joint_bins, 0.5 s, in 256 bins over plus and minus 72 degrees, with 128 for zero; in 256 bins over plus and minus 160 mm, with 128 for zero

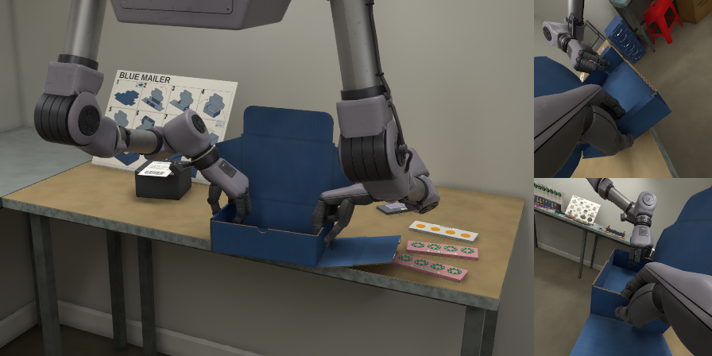R joints -9 13 74 -119 90 82, 237 -140 848, -32 21 -92, 3 98 21, 0, tips 14 40 124, 21 52 125, 5 53 125, -12 42 56, -28 39 51. L joints -29 -1 102 -147 62 82, 232 87 846, 17 13 -98, -16 98 10, 16, tips 15 -30 124, 22 -62 125, 5 -61 125, -11 -40 66, -27 -38 60. Torso joints 627. Base. Camera -984 -604 1415, 85 42 -32, 44 -90 1

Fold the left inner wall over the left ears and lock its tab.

128 128 128 128 128 128 0 128 128 128 128 128 128 128 128 128 128 128 128 128 128 128 129 135 120 154 124 115 30 128 132 128 128 132 128 128 134 128 128 128 128 128 128 128 128 128 128 128
